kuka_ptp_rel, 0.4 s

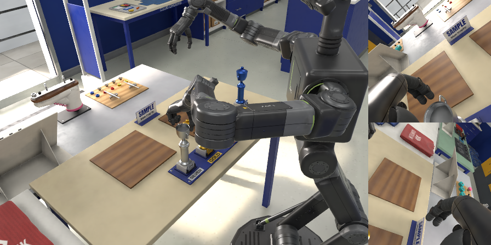R joints 74 57 -39 74 90 -92 -32, 519 -398 376, 1 0 -100, 71 71 0, 69, tips 15 5 124, 23 89 126, 7 88 126, -10 40 66, -21 39 60. L joints 101 29 -106 111 61 -57 65, 457 11 237, 0 0 -100, -87 49 0, 65, tips 15 -7 125, 24 -87 126, 6 -87 126, -10 -40 66, -22 -39 59. Torso joints 389. Base. Camera 259 957 926, 16 -80 -58, -99 -16 -6

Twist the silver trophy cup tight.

R: PTP_REL {A1 -0.01, A2 0.00, A3 -0.01, A4 0.10, A5 -0.02, A6 0.01, A7 0.09}
R: GRIP(69.2)
L: PTP_REL {A1 -2.02, A2 -13.53, A3 1.75, A4 -6.12, A5 1.43, A6 -30.98, A7 43.68}
L: GRIP(65.0)
